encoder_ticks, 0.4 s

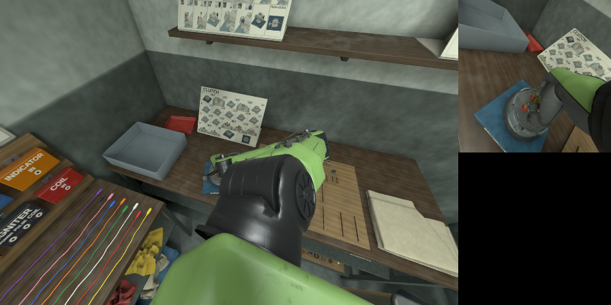R joints -40 57 126 -70 92, 298 -408 110, 3 -3 -100, 67 -74 4, 9, tips 18 30 106, 18 64 108, 6 44 74, -10 40 66. Torso joints 869. Base. Head -66 52. Camera 80 -69 767, 25 -56 -79, -91 -41 0
1588,2694,3480,1251,3096,9,18,30,106,18,64,108,6,44,74,-10,40,66,869,0,0,2048,1297,2641

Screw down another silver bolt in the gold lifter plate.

1565,2738,3507,1238,3139,10,18,30,107,18,64,108,6,44,74,-10,40,66,869,0,0,2048,1297,2641
